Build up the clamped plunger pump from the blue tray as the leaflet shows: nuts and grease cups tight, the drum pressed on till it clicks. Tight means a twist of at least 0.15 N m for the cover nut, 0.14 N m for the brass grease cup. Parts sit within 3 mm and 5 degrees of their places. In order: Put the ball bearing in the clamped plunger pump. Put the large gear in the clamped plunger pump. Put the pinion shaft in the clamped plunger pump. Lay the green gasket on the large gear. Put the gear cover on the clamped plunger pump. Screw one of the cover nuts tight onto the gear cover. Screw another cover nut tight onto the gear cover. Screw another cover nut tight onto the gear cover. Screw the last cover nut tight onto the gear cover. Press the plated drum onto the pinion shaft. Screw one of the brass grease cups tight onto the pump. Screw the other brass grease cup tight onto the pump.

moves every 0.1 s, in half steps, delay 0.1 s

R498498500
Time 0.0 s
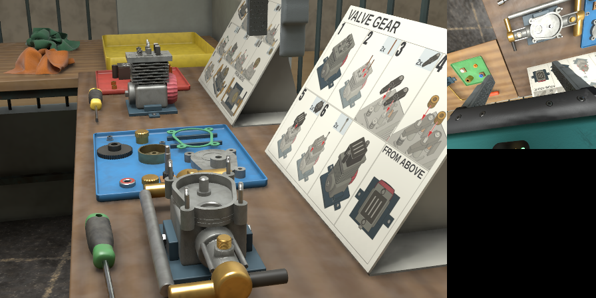C520 R512524389500600500480500598110

R487504514500498500500
R473514533500496500500
R451528561500492500500
R433542584500490500460
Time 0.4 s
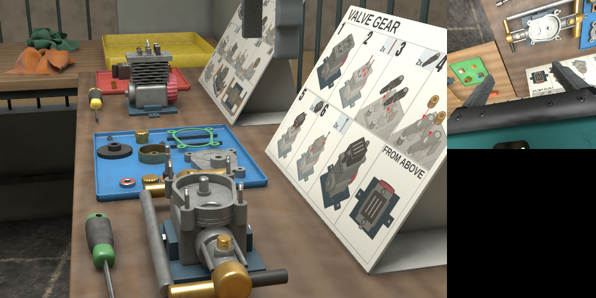C520 R510526392500600500479500598110

R423550598500488500460
R418554604500488500460
R417554607502486500462
R416554608502486501500
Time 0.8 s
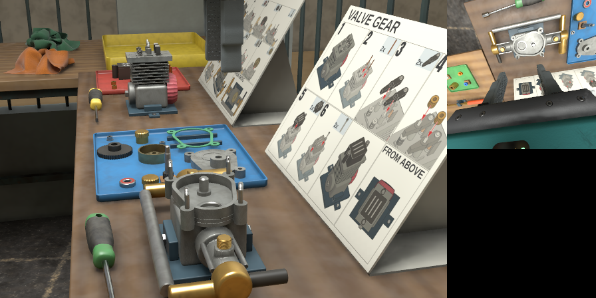C520 R499533405500600499473501596058

R418554607502486499500
R416554606503488499500
R417554607502488501500
R415554605502486501500
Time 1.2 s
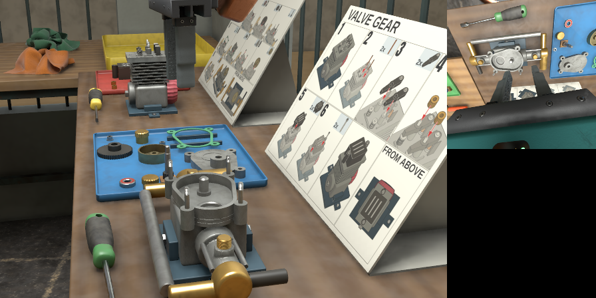C520 R485543425500600499465501594038

R416554607502486501500
R416554606502486501500
R417554608502488501500
R416554607502488501500
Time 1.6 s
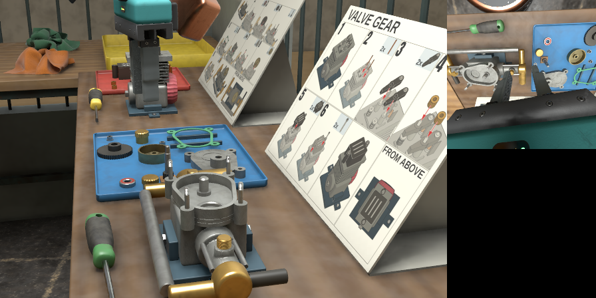C520 R471552442500600499458501591038

R428554592502488501500
R445558571
R466548543
R482530520502498501500
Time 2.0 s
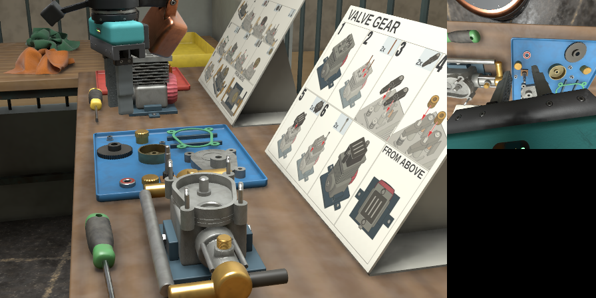C520 R460561456500600499453501588038

hold
R497500501
hold
hold
hold
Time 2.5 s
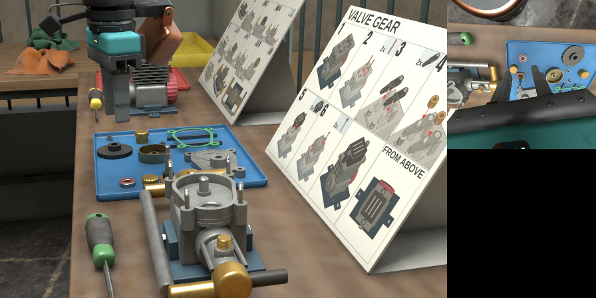C520 R459564458500600500452500588038

hold
R496496498
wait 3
R498502499
R500526500
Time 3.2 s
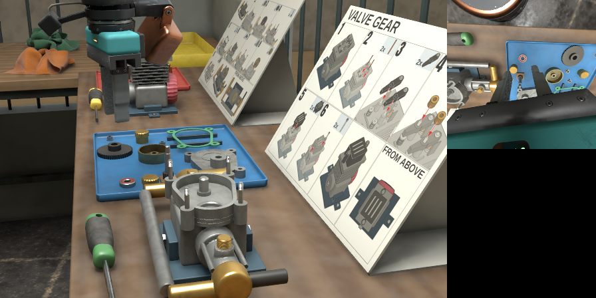C520 R459564458500600500452500588038

R502554501
R505586503
R504602505
R504604505
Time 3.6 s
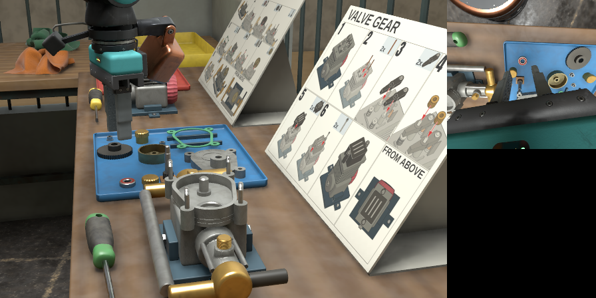C520 R460573459500600500452500588038

R503596504
R502576501
R500556500
R498530499
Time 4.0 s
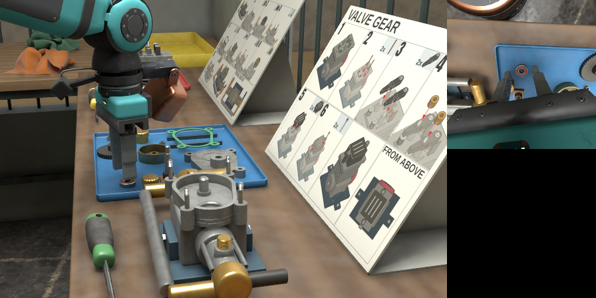C520 R460589459500600499452500588038

R498512499
hold
hold
hold
R498498499500500500462
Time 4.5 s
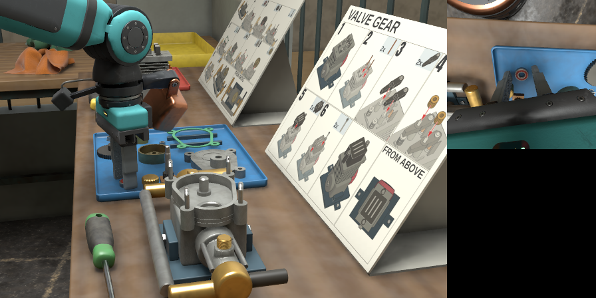C520 R460591459500600500452500588038

hold
hold
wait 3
R499468497
R501434494500504500500
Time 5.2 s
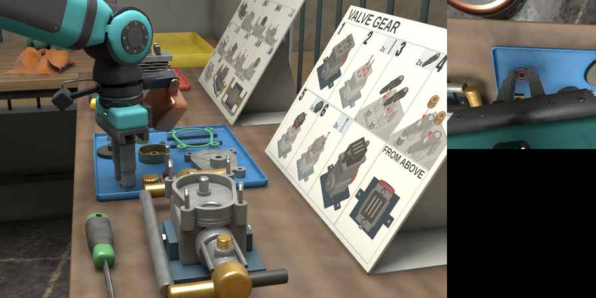C520 R460591459500600500452500588025

R511398479500520500500
R524384460500540500500
R544396432500568500500
R558416407500590500500
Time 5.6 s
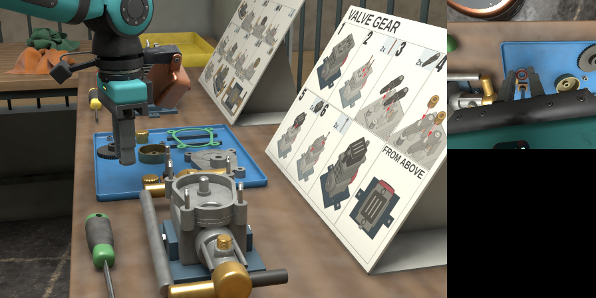C520 R462579457500600500460500592025

R570436390500606500500
R575450382498614500500
R578456378498618500500
R578458378496620499500
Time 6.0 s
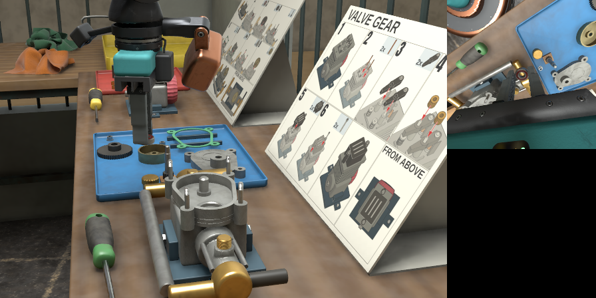C520 R472567441499600501513499599025

R579458377496620499500
R579464379496618500500
R577478380497616500500
R572500387497608500500
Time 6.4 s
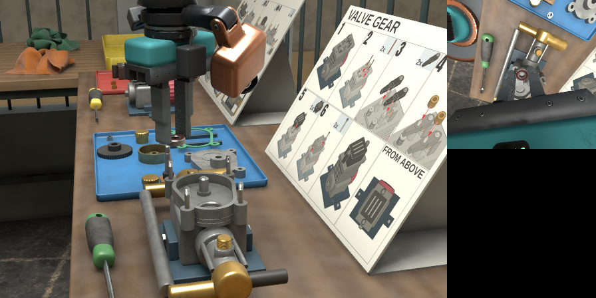C520 R485560422499600501572500570025

R553528415497582498500
R531550448496550498500
R514548477
R504530493498508499500
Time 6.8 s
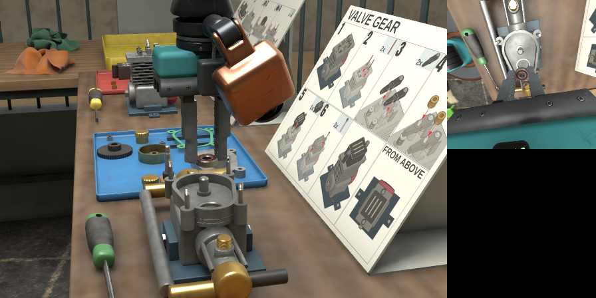C520 R495561407500600501596500528025

hold
hold
hold
R496510499
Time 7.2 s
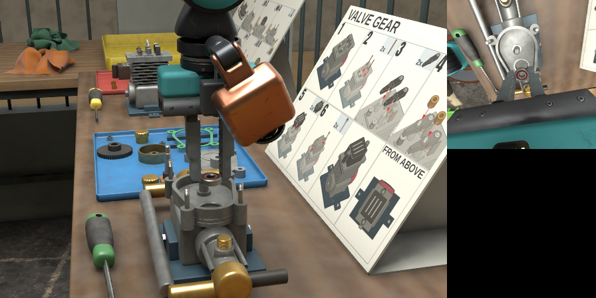C520 R496566406500600500597500523025

R496524499
R496536499
R498542500
R498538500
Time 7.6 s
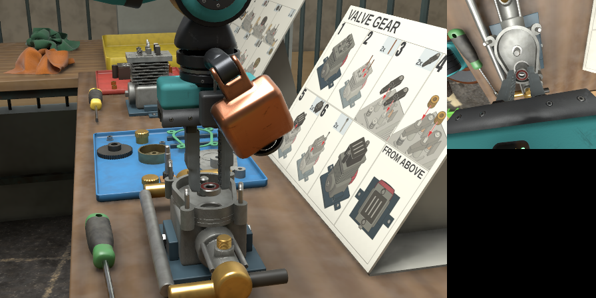C520 R495570406500600500597500523025

R498532500
R498518500
hold
R498502500
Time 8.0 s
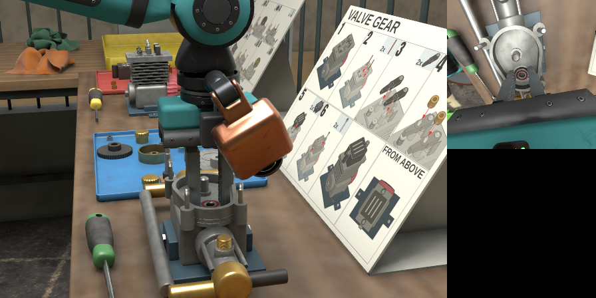C520 R495575406500600500597500523025

hold
hold
R498500500500500500510
R498500500500500500505
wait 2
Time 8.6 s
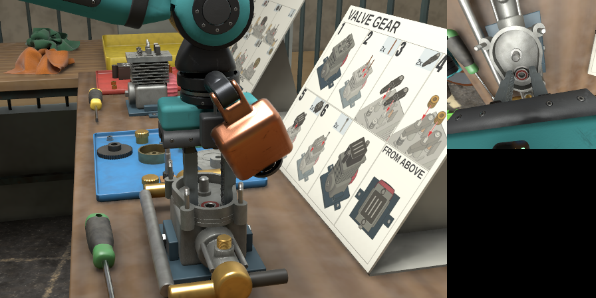C520 R496575406500600500597500523029

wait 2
R496472501
R490446508
R473424529
R450424554500500500509
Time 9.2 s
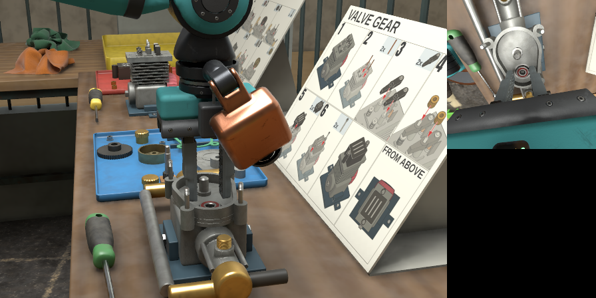C520 R495571406500600500597500523030

R429450578
R417478592
R411502600
R410514604
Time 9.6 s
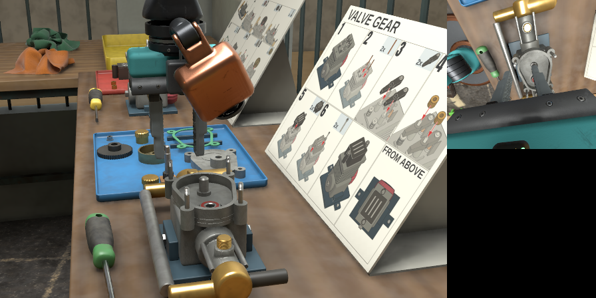C520 R484563419500600499597500522038

R411518608
R416520612
R421520615
R429520619502498500500
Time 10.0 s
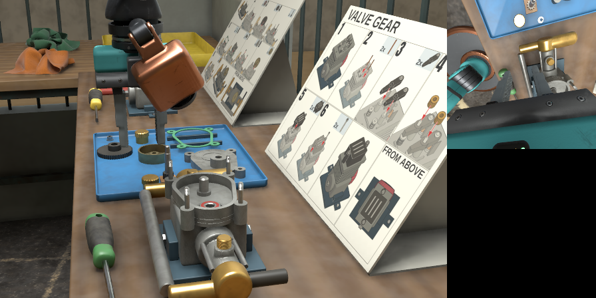C520 R470566436500600499597500522038

R436518624
R443518628
R449518632
R455518633
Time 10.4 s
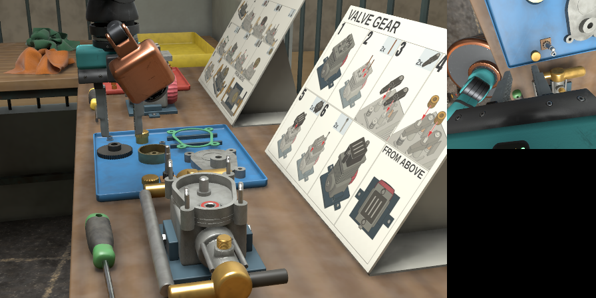C520 R460569456501600499597499523038

R459518634
R463518635
R463518633
R466520630
